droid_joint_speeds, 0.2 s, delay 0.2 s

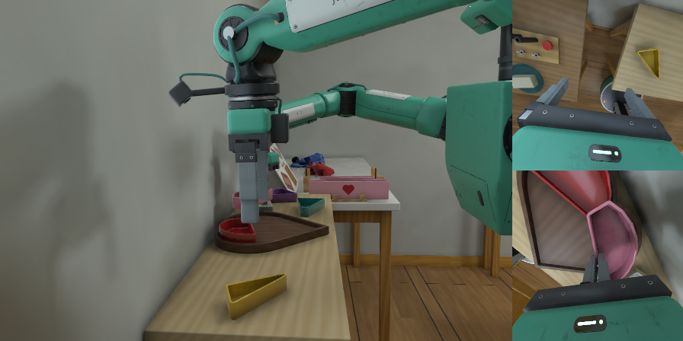R joints 106 44 -110 93 -79 80 -17, 636 -265 110, 0 0 -100, 89 -45 0, 4. L joints -29 129 27 97 123 -79 22, 558 435 247, 0 0 -100, 0 -100 0, 110. Torso joints 580. Base. Camera 486 992 376, 12 -98 -15, -99 -12 -3

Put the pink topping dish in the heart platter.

[-0.04, -0.01, -0.01, -0.08, -0.04, -0.01, -0.25, 1.00, 0.01, 0.00, 0.00, 0.01, 0.00, 0.00, 0.01, 0.00, 0.000, 0.000, 0.000, 0.00]
